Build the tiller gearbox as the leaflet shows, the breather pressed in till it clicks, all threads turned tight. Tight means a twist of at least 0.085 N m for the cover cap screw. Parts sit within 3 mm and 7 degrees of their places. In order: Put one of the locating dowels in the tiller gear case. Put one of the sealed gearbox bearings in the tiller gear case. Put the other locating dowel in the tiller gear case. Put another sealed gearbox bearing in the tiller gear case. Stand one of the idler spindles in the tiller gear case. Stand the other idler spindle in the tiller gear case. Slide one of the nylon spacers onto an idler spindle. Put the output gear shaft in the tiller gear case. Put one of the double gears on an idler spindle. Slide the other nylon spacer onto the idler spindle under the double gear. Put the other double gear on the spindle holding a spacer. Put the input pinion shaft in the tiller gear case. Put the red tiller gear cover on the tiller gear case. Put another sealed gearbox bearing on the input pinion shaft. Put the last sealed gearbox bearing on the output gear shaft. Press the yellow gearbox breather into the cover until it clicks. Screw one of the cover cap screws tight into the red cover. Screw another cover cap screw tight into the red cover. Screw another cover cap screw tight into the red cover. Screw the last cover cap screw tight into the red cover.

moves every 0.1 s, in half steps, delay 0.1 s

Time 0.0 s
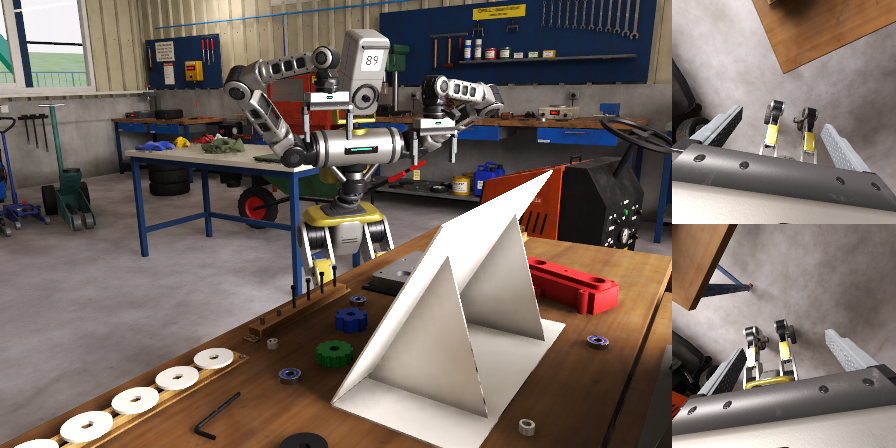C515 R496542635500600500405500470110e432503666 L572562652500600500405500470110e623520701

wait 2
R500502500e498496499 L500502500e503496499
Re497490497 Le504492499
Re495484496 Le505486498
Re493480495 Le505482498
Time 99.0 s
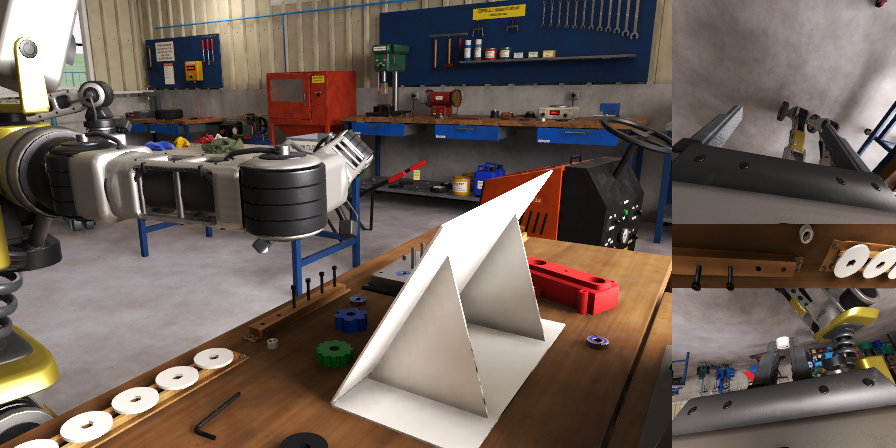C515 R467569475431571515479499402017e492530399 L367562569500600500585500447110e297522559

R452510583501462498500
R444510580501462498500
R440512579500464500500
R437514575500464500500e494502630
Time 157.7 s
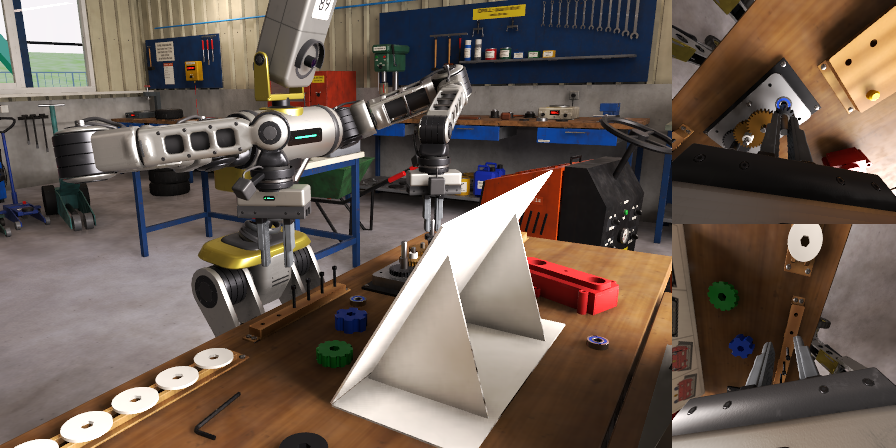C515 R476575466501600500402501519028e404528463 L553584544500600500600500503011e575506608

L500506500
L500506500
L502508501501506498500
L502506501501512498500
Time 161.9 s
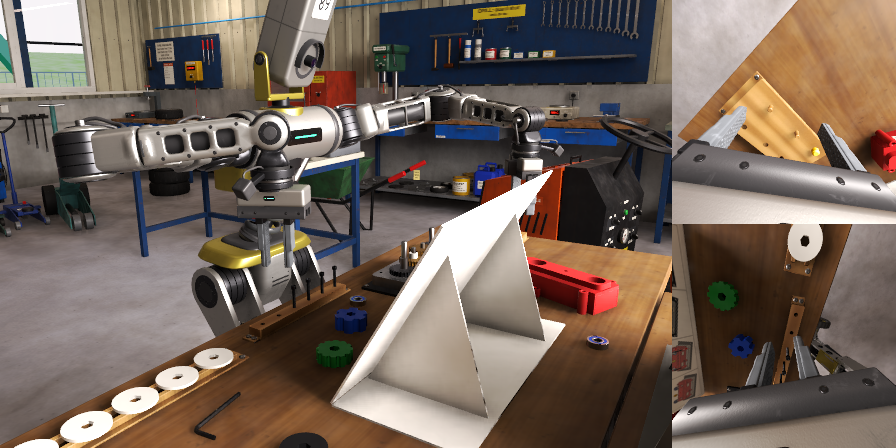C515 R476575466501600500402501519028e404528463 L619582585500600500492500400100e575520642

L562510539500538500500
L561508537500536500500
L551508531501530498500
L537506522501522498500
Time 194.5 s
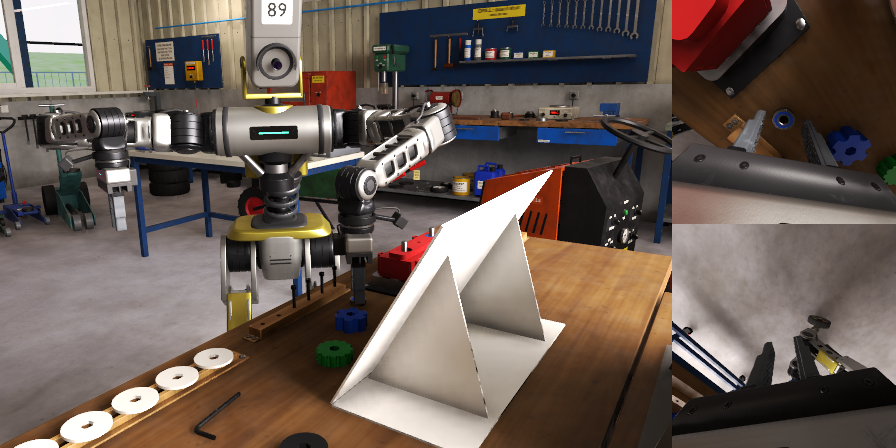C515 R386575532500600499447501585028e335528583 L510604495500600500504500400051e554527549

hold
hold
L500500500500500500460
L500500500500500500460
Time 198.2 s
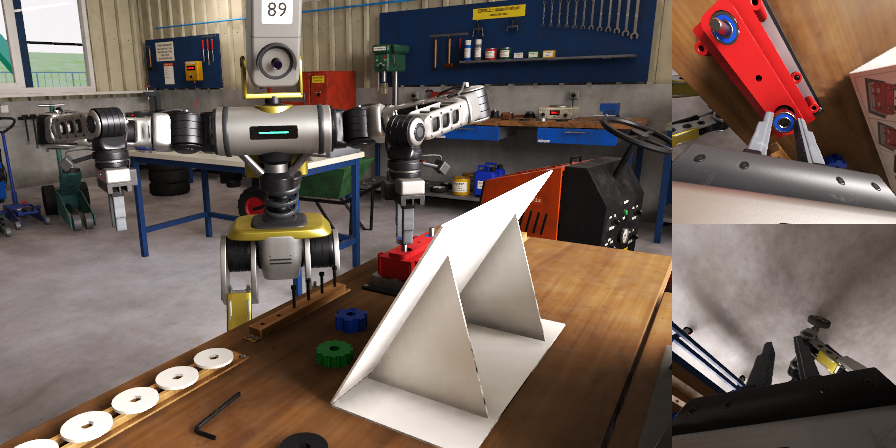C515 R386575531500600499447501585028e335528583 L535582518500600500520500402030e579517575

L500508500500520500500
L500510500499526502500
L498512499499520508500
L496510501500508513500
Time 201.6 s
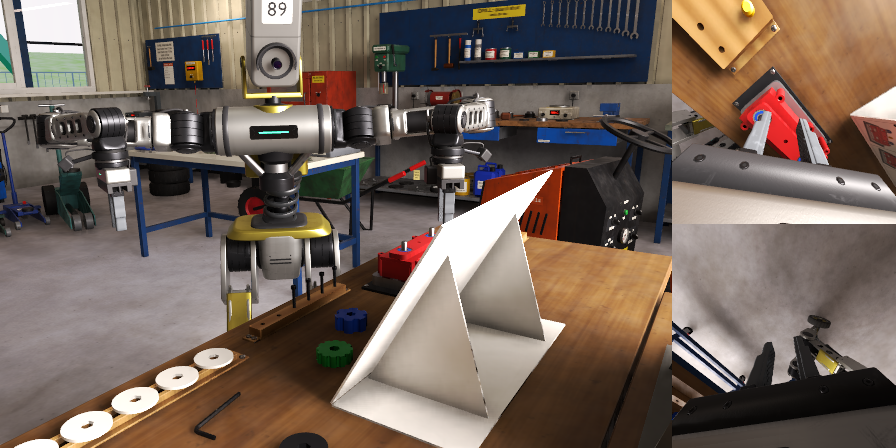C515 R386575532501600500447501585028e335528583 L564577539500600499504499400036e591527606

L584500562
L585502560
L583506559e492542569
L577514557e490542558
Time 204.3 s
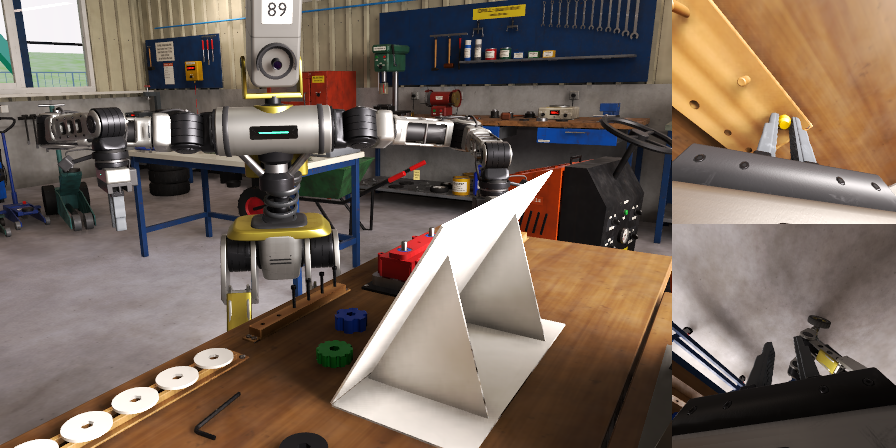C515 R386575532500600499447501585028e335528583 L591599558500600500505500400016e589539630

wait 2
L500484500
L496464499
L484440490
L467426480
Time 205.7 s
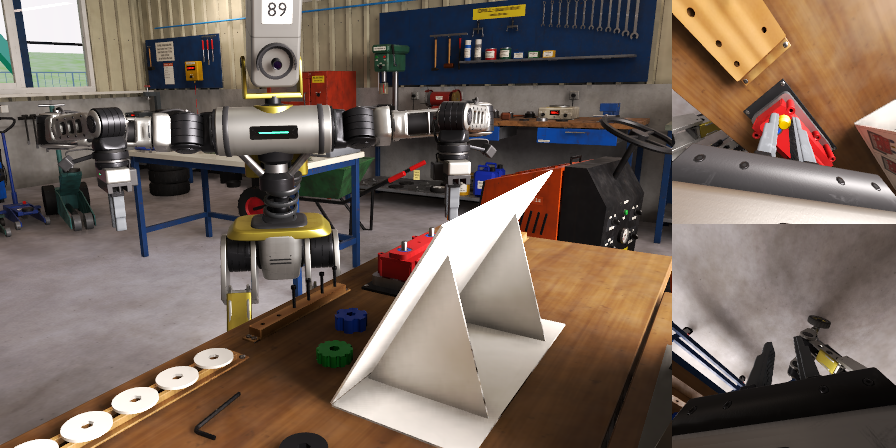C515 R386575532500600499447501585028e335528583 L559574539501600500505500400016e590523601

L428500457
L444526465
L469538480
L489536494
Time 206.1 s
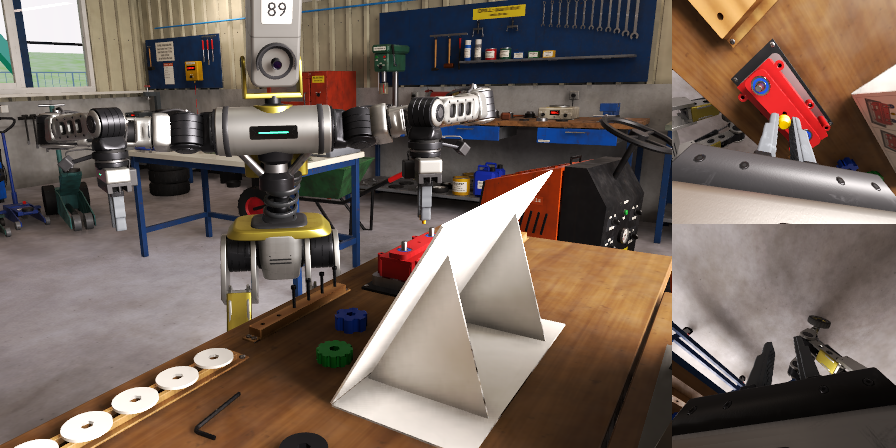C515 R386575531500600499447501585028e335528583 L545575531500600501505501400016e586519589

L500524500
L502512501
L500504500
hold
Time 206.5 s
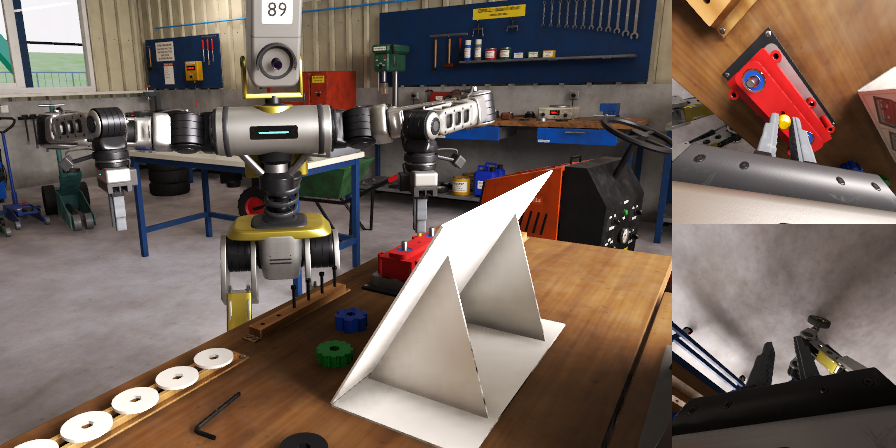C515 R386575532500600499447501585028e335528583 L544580530500600500505500400016e586520589

hold
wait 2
L499506502
L501512504
L501514504
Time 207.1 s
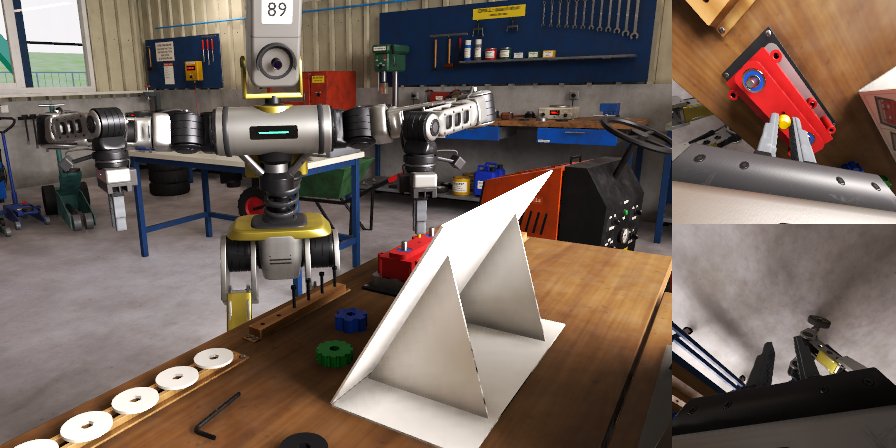C515 R386575532500600499447501585028e335528583 L544581531500600500505500400016e586521589

L499512502
L500508500500494500500
L501506498500488500500
L501506498500480500500
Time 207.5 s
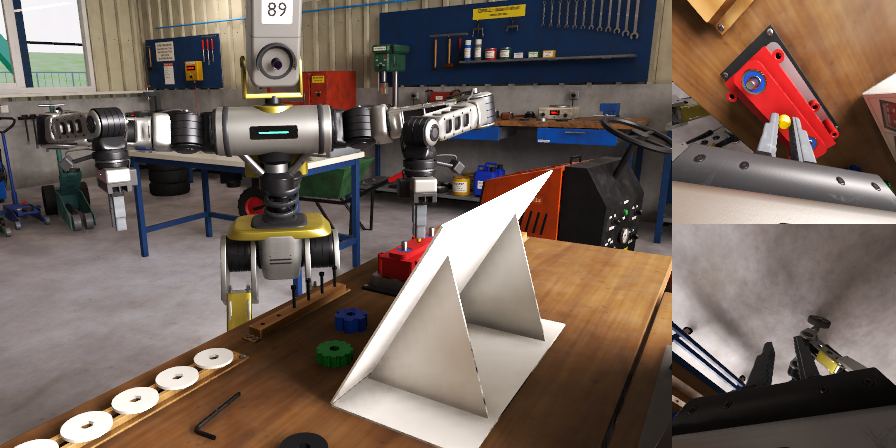C515 R386575532500600499447501585028e335528583 L544583531500600500509500400016e586521589

L500506500500472500500e498492499
L500506500500468500500
L500506500500468500500
L500510500500474500500
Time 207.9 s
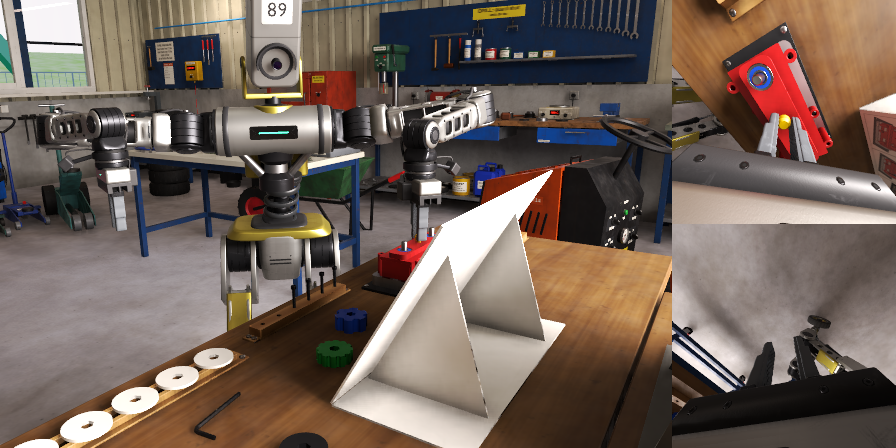C515 R386575532500600499447501585028e335528583 L544585531500600500531500405016e586520589

L500512500500484500500
L500514500500492500500
L500518500
L500520500
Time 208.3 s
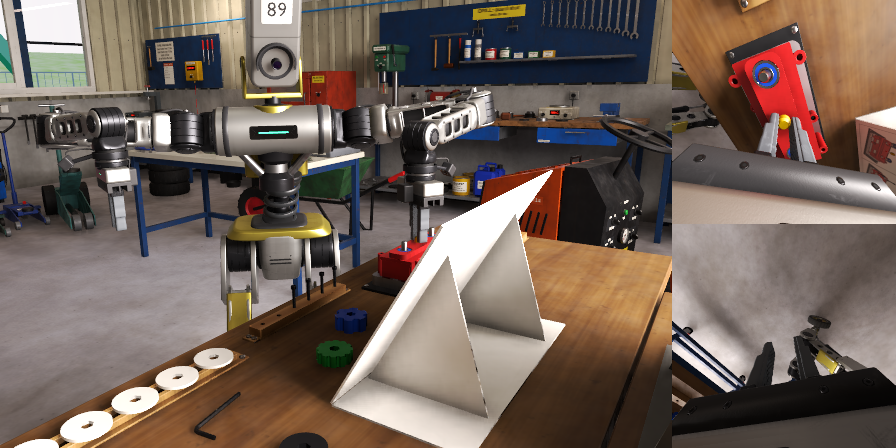C515 R386575532500600499447501585028e335528583 L544585531500600500539500408016e586521589

L500522500
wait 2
L500516500
L500510500
L500506500
L500500500
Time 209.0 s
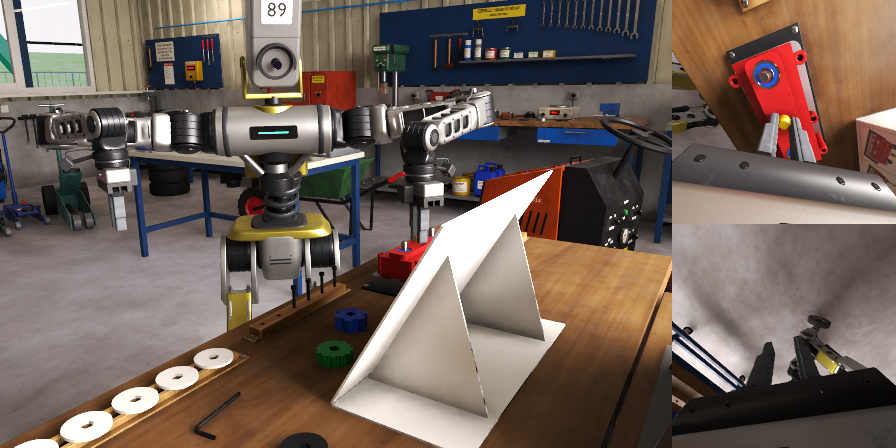C515 R386576532500600499447501585028e335528583 L544585531500600500539500408016e586521589

L500498500
L500496500
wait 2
L500496500500500500512
hold
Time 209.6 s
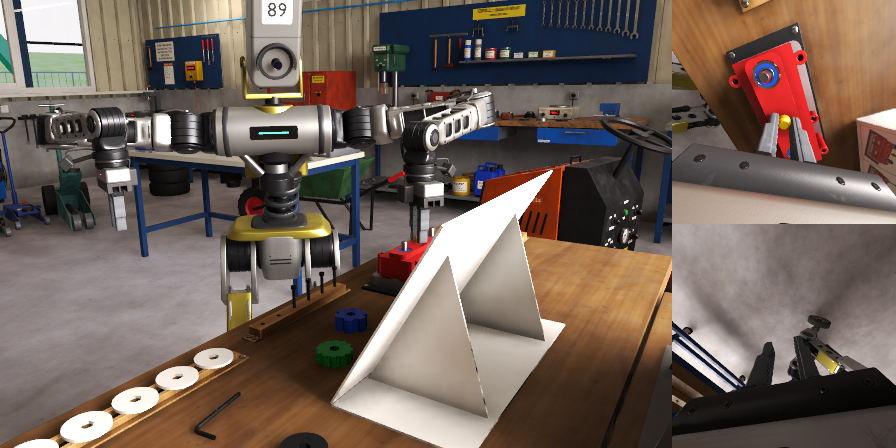C515 R386575531500600499447501585028e335528583 L544585531500600500538500408018e586521589

hold
hold
L500490500
L500472500
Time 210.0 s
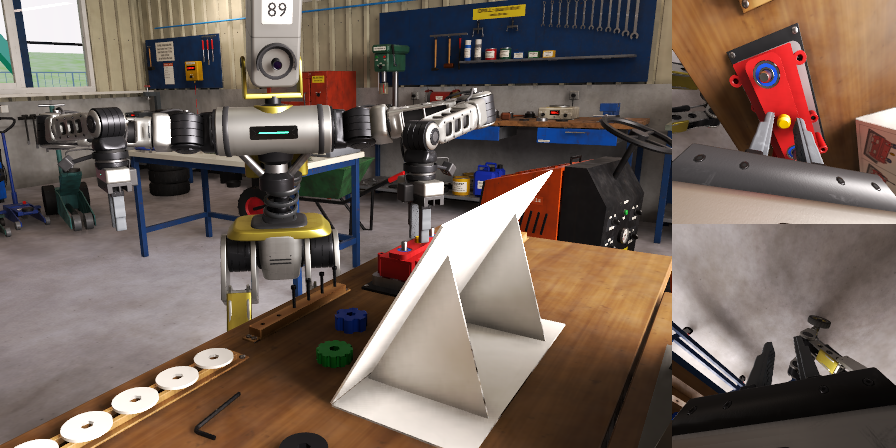C515 R386575531500600499447501585028e335528583 L544584531500600500538500408028e586521589

L486456493500494500496
L462446480500480500500
L443454469500470500500
L432478463500466500500
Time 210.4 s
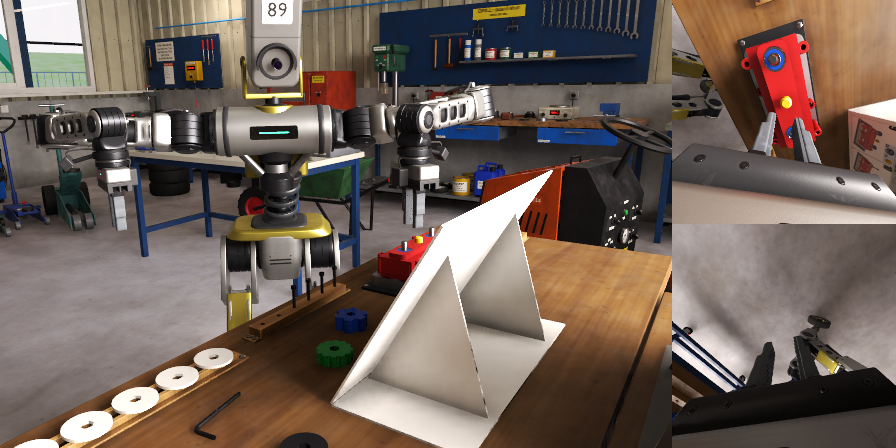C515 R386575532500600499447501585028e335528583 L537574527500600500550500413024e583516583

L429496462500462500500e457472436
L427502461500462500500e451472436
L427500461500462500500
L426502463499462502500
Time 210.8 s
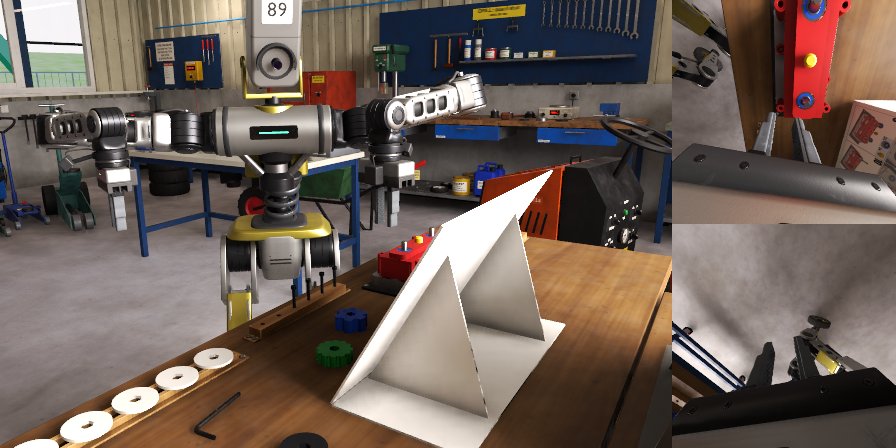C515 R386575532500600499447501585028e335528583 L522573519500600501572500431024e573510569

L427502461499462502500
L427502461500462500500
L431510463498462499500
L435526466498466499500
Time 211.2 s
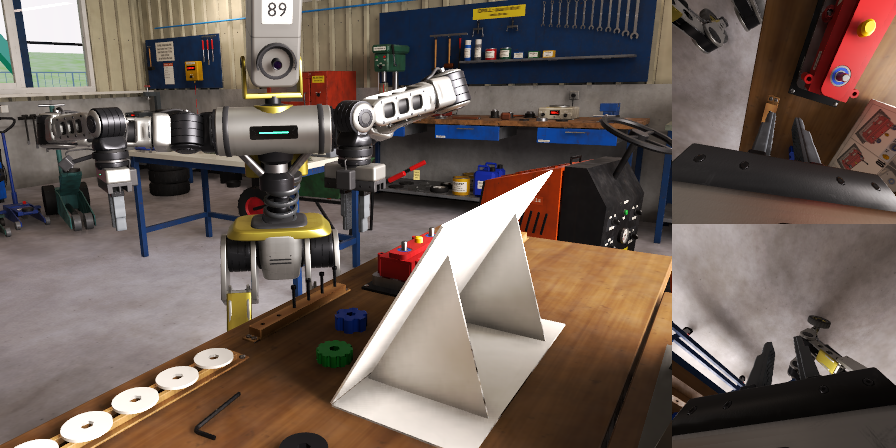C515 R386575532500600499447501585028e335528583 L505575510500600500590500457024e560509557

L452540474500474500500
L473546486499486502500
L493536495e494508494
L500522500
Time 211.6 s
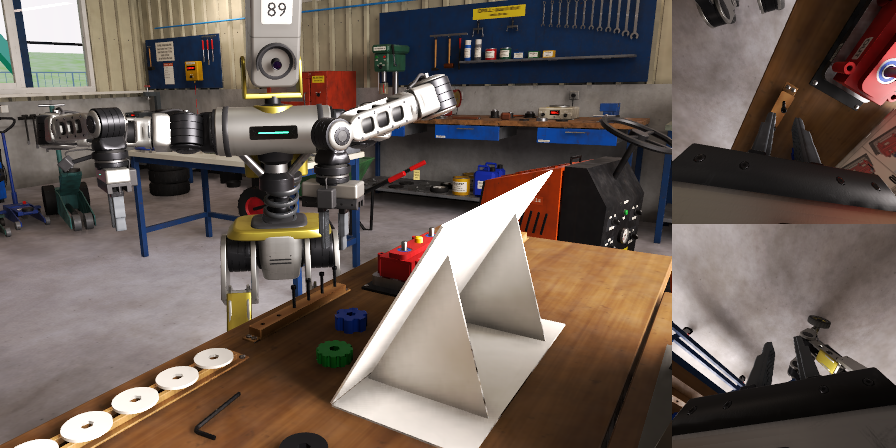C515 R386575531500600499447501585028e335528583 L500583507500600500594500465024e554512552

L500508500
hold
hold
hold
hold
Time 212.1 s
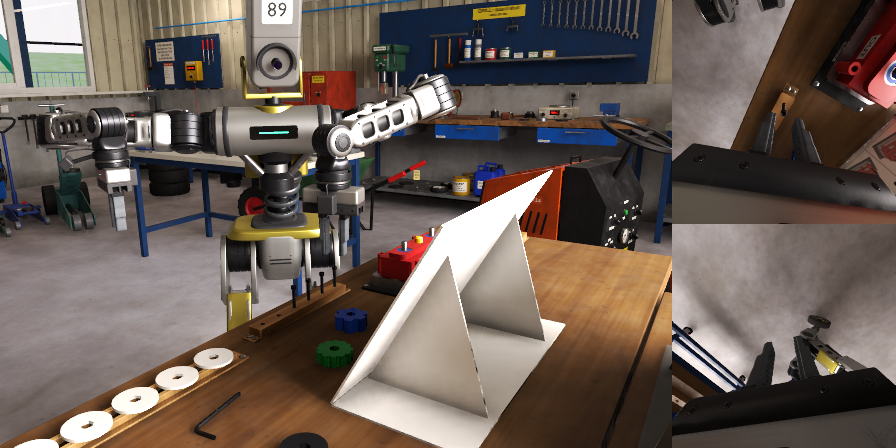C515 R386575532500600499447501585028e335528583 L500584507500600500594500465024e554512552

hold
L500514500
L499528497501498498500
L498534499
L500530500
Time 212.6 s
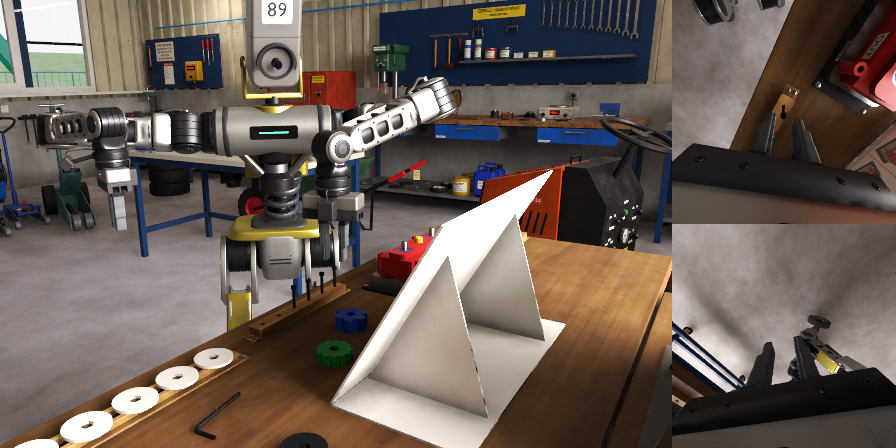C515 R386575531500600500447501585028e335528583 L499589507500600500594500466024e553514551

L500520500
L500510500
L500504500
hold
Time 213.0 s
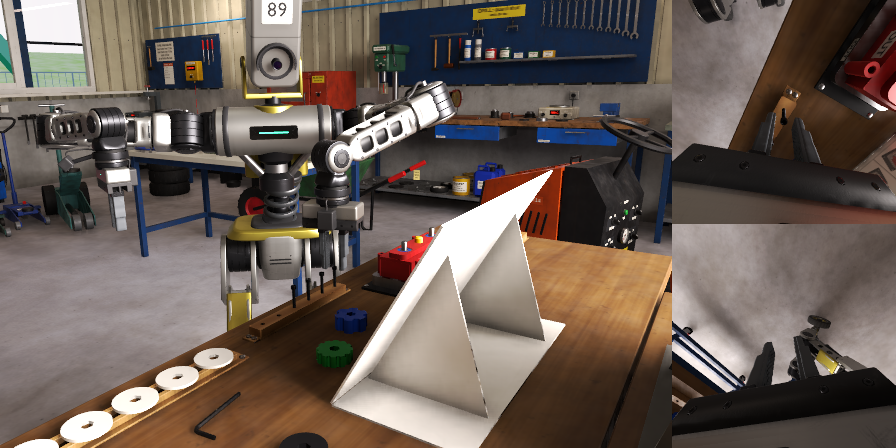C515 R386575532500600499447501585028e335528583 L499592507500600500594500466024e553515550

hold
L500500500500500500476
hold
hold
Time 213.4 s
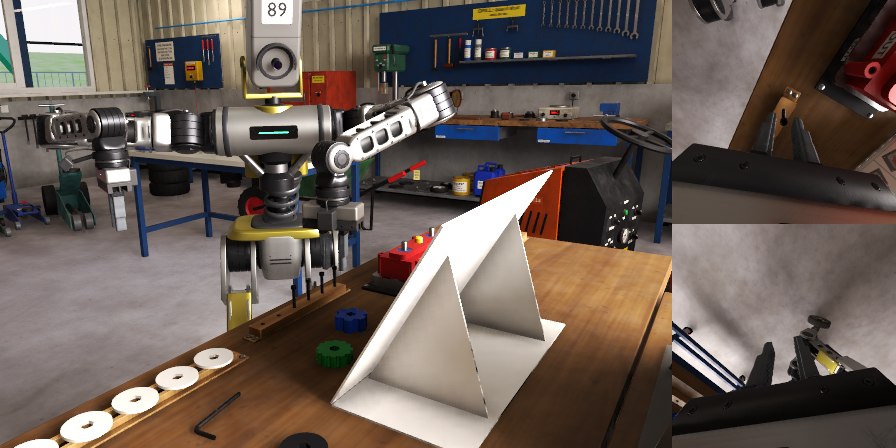C515 R386575532500600499447501585028e335528583 L499592507500600500594500466009e553515550

hold
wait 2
L500480500
L502460501
L513438507500490500500
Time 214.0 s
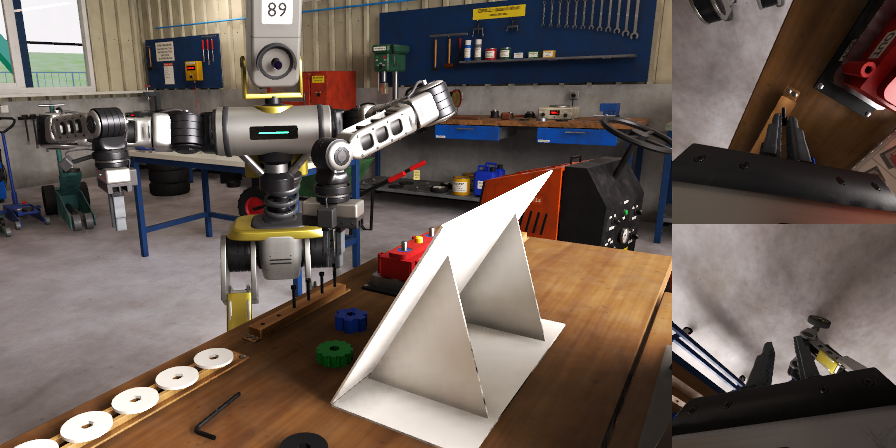C515 R386575531500600499447501585028e335528583 L500588507500600500594500466008e553514551

L524428515500480500500
L537440522500470500500
L544462526500466500500
L548476527502464501500
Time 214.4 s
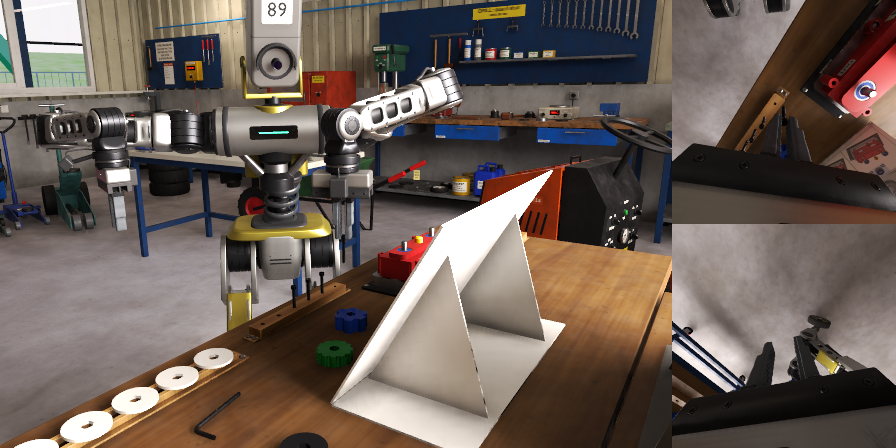C515 R386575532500600499447501585028e335528583 L507575511500600499599500485008e560508558

L548480526502464501500
L548482526501464498500
L546484527501464498500e531486539
L543484524500464500500
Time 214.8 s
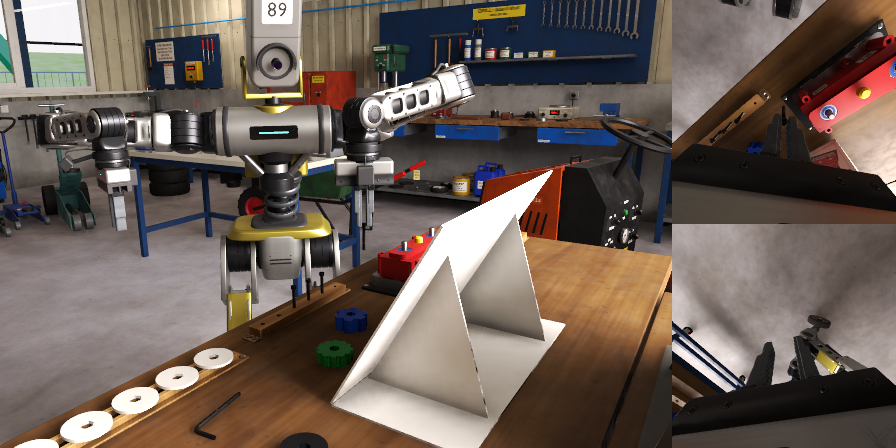C515 R386575532500600500447501585028e335528583 L517571517500600500599500512008e568506566

L539486522500468500500
L528502516500478500500
L518516510501488498500
L508516503
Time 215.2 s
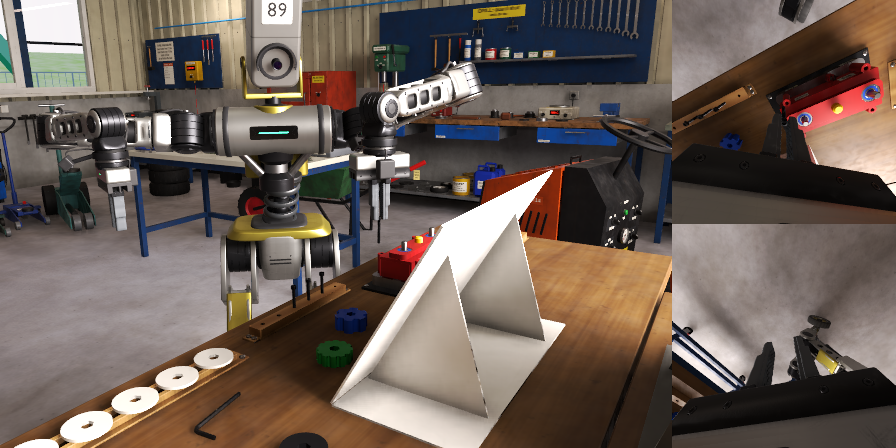C515 R386575532500600499447501585028e335528583 L523572521501600500595499530008e573506572

L503510499
hold
hold
hold
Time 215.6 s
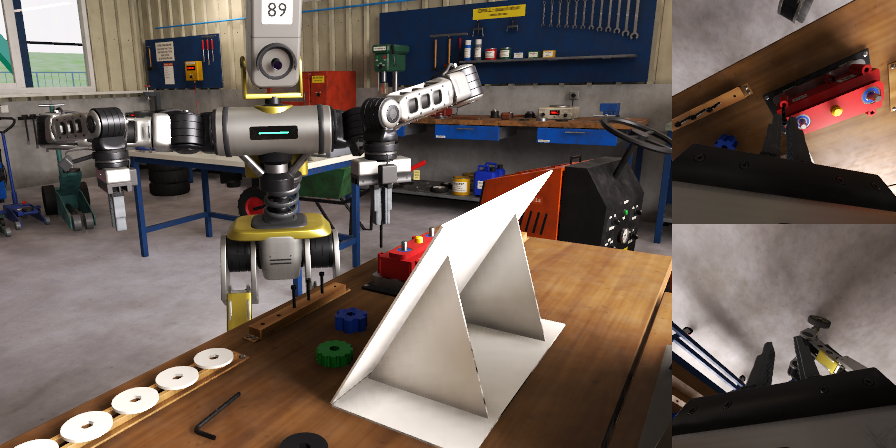C515 R386575532500600499447501585028e335528583 L524573520501600500596499530008e573506571

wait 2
L501508503499500502500
L502516505
L503516503
L502510501
L500508500500506500500
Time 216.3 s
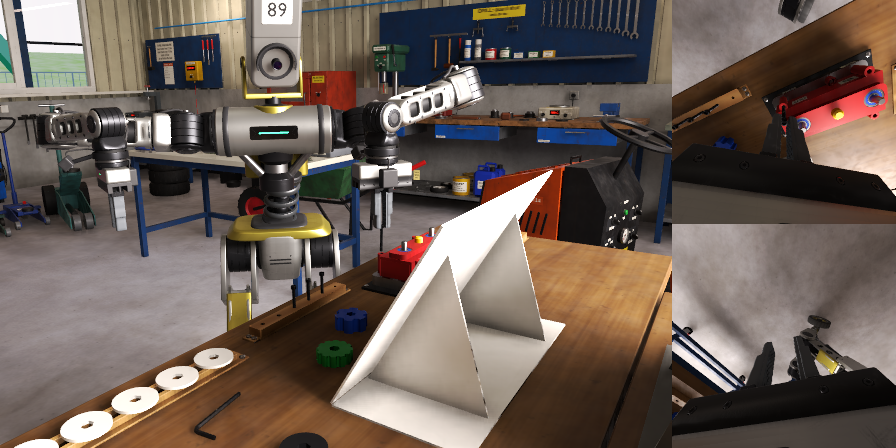C515 R386575532500600499447501585028e335528583 L524575521500600500596500530008e574508572

L500508500499512502500
L500506500499520502500
L500506500502528501500
L498506499503532499500
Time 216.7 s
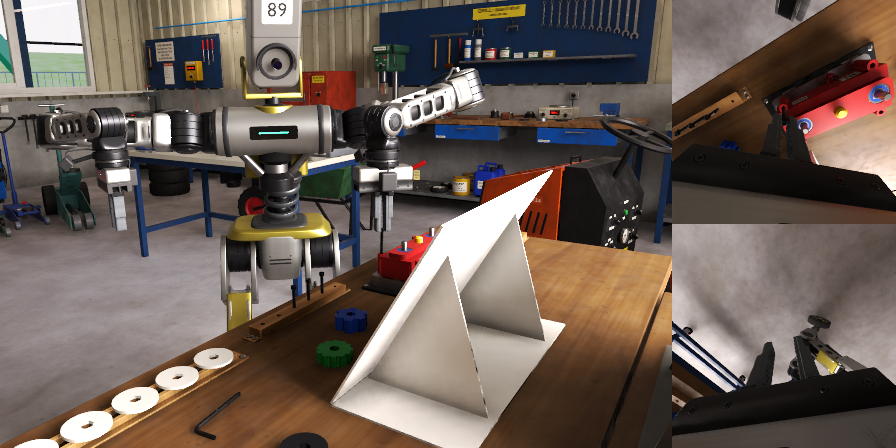C515 R386575532500600499447501585028e335528583 L524577521499600499598501519008e574509572

L498508499501532498500
L498516499500522500500
L498526499499510502500
L499532497
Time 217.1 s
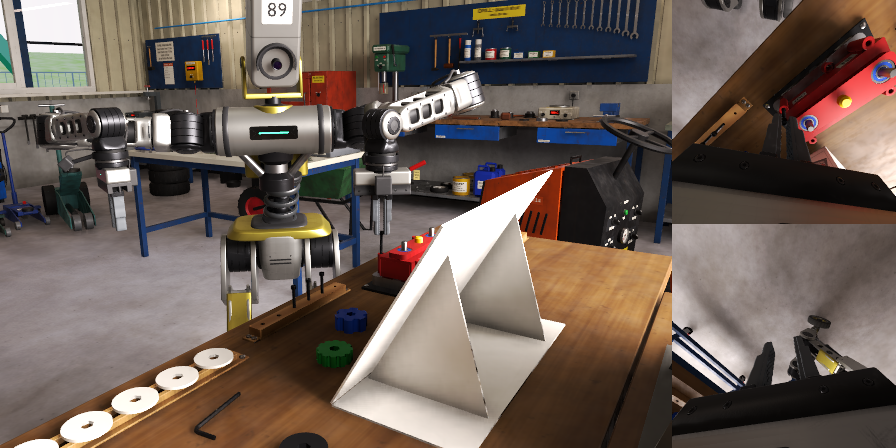C515 R386575532500600499447501585028e335528583 L524580521500600500600500500008e574511570

L498530499
L498524499500504500500
L500516500500510500500e497498497
L500512500500520500500
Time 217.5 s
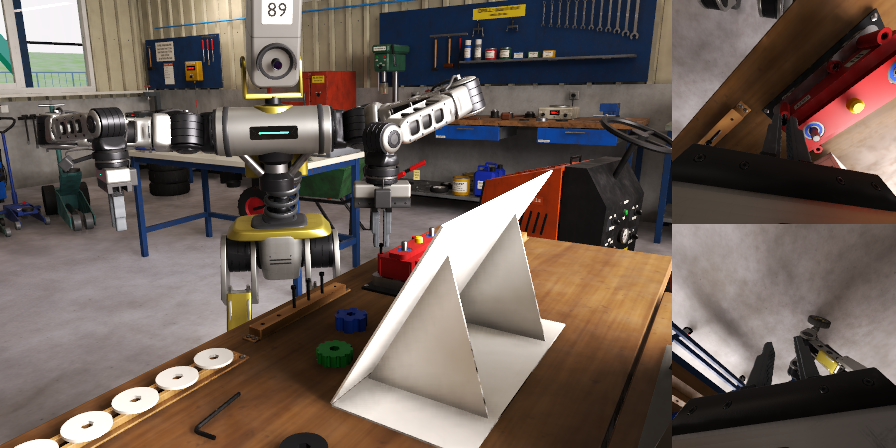C515 R386575532500600499447501585028e335528583 L523585520499600500600501497008e574513569

L500508500498532499500
L500510500500536500500
L500508500500534500500
L500506500500522500500
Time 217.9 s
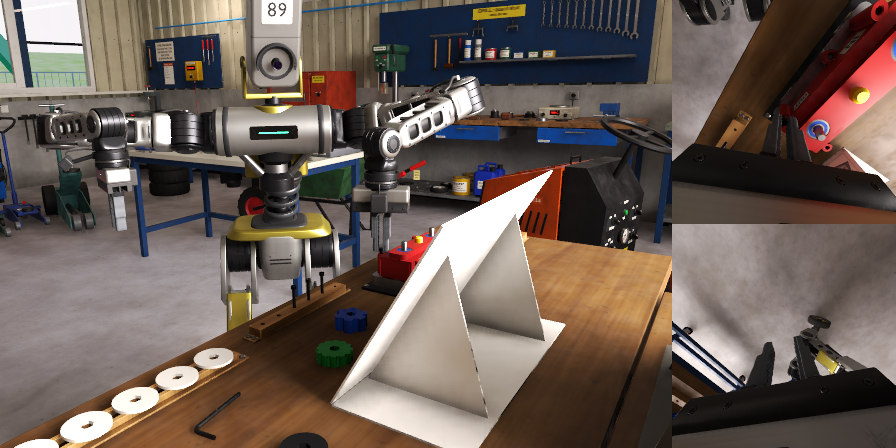C515 R386575532500600499447501585028e335528583 L523587520499600500597501475008e574513569

hold
hold
L500504500500542500500
L500504500500586500500
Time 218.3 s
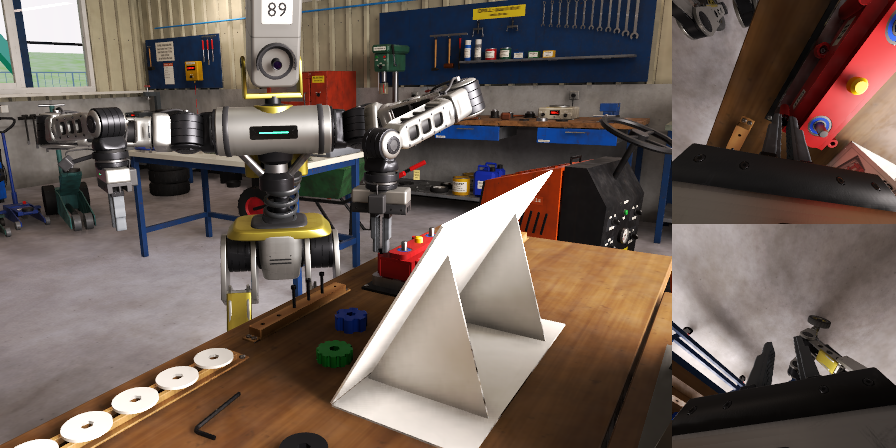C515 R386575532500600499447501585028e335528583 L523587520500600500594500465008e574514569

L500504500500602500500e504506501
L500504500500604500500
L500504500500604500500
L500504500499604502500
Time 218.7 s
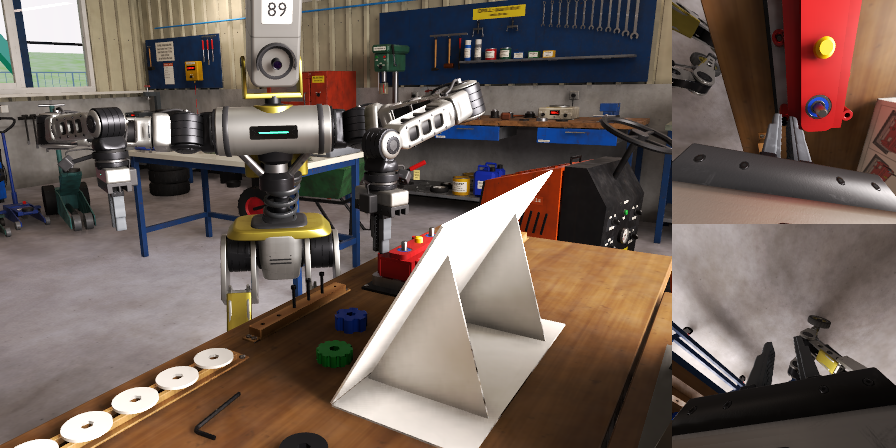C515 R386575532500600499447501585028e335528583 L523587520500600500544500410008e574516569

L500504500499604502500e502506501
L500504500500604500500
L500504500498604499500
L500504500498604499500e502504501
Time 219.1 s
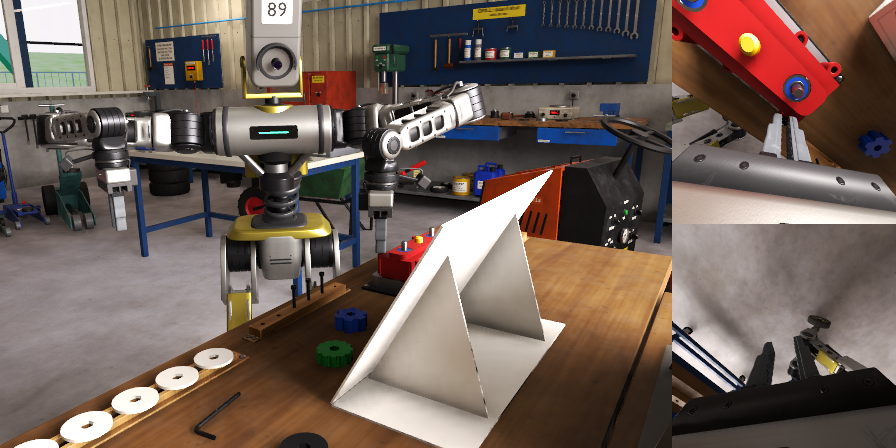C515 R386575532500600499447501585028e335528583 L523587521500600500470500405008e575517569

L500504500500604500500
L500504500500606500500
L500504500500606500500
L500504500500604500500e500504500
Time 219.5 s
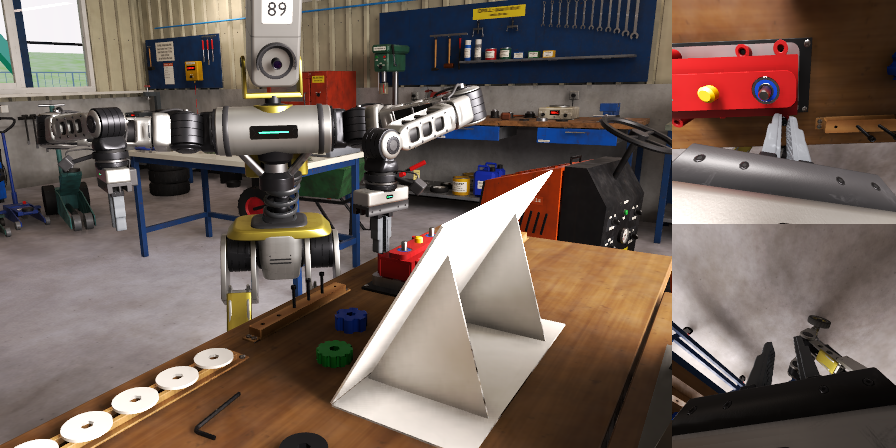C515 R386575532500600499447501585028e335528583 L523587521500600500412500453008e575519569

L500504500500604500500
L500504500500604500500
L498504499500604500500
L498504499500598500500e499502497
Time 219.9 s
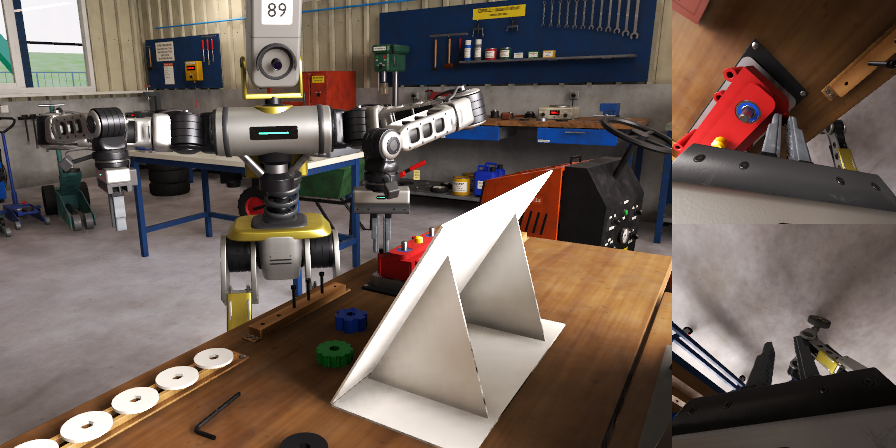C515 R386575532500600499447501585028e335528583 L523587521500600500404500528008e575520569

L498504499499562502500
hold
L498504499500504500500
hold
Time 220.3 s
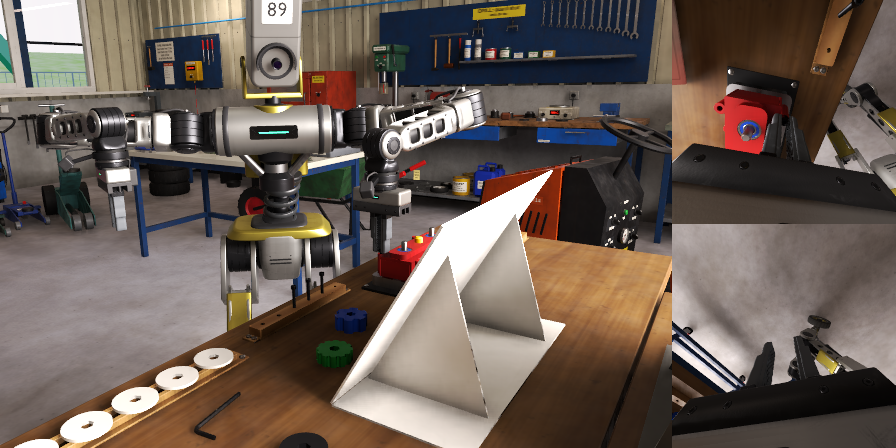C515 R386575532500600499447501585028e335528583 L524588521499600500420500561008e575519569

L498504499500500500510
L498504499500500500507
hold
hold
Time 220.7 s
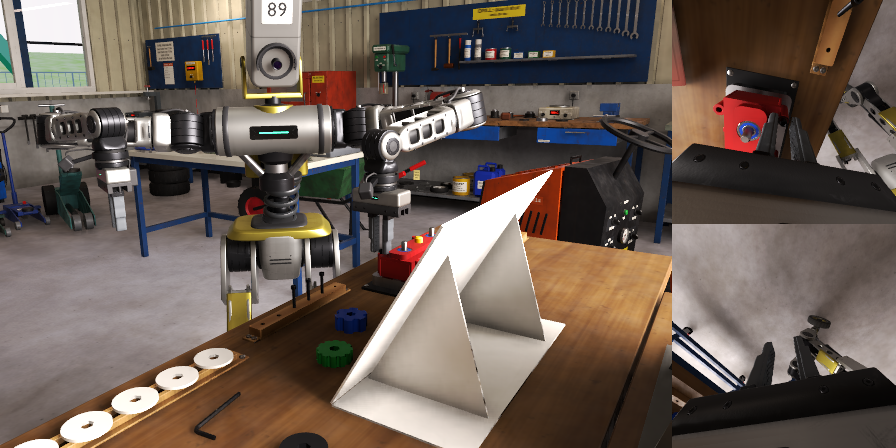C515 R386575531500600500447501585028e335528583 L523588520500600500421500561015e575520569

L500498500500492500500
L500498500500452500500
L500500500500410500500
L500500500500392500500e501494503
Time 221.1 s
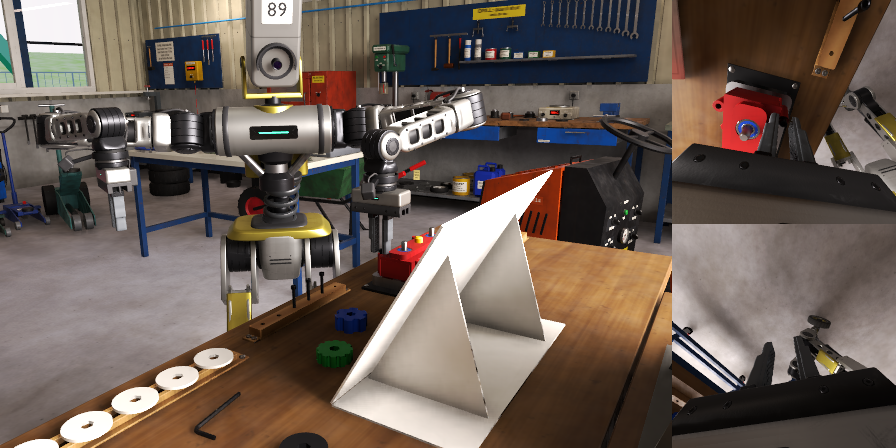C515 R386575532500600499447501585028e335528583 L523588520500600500409500541015e575520569

L500500500500388500500
L500500500500388500500e496490499
L500502500500388500500
L501500498500388500500
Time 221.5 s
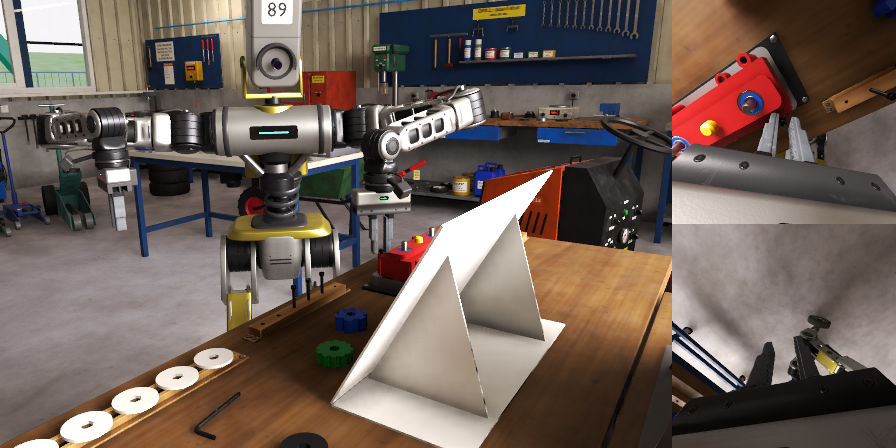C515 R386575532500600499447501585028e335528583 L523588521500600500408500461015e575518569

L500500500500388500500
L500500500500388500500e499490502
L500500500500388500500
L500500500500386500500
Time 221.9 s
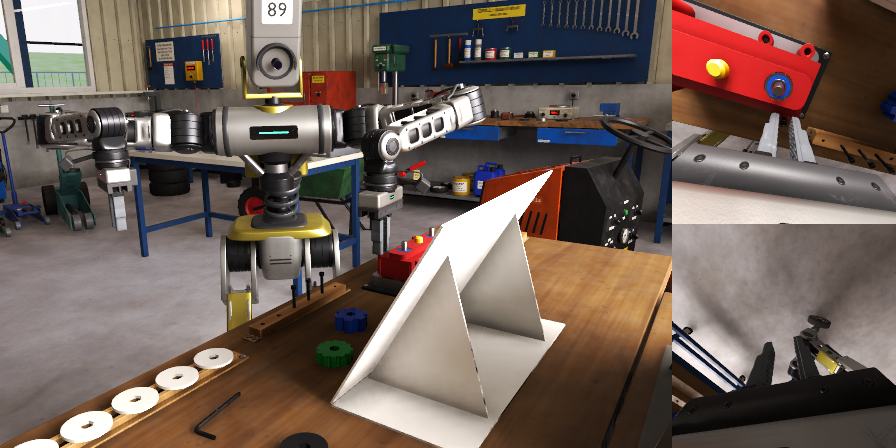C515 R386575532500600499447501585028e335528583 L523588520500600500467500406015e574517569

L500500500500386500500e499492502
L500500500500388500500
L500500500500388500500
L500500500500388500500e496490499
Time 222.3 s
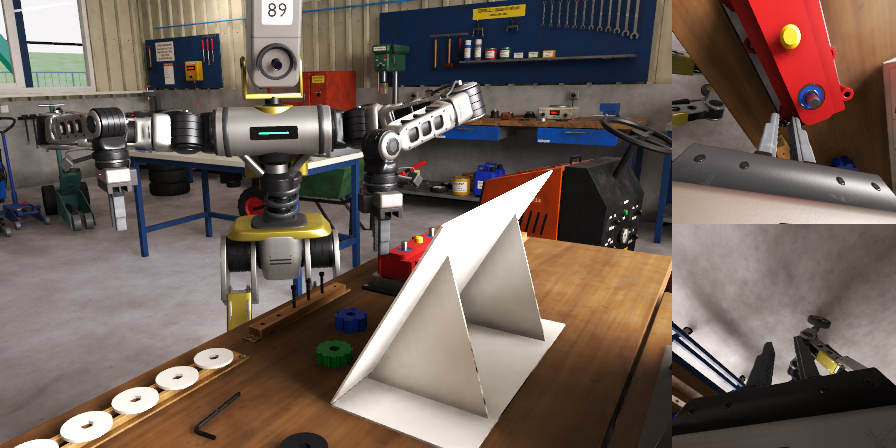C515 R386575532500600499447501585028e335528583 L523588520500600500548500412015e574516569

L500500500500388500500
L500500500500388500500
L500500500500388500500e499492502
L500500500500388500500
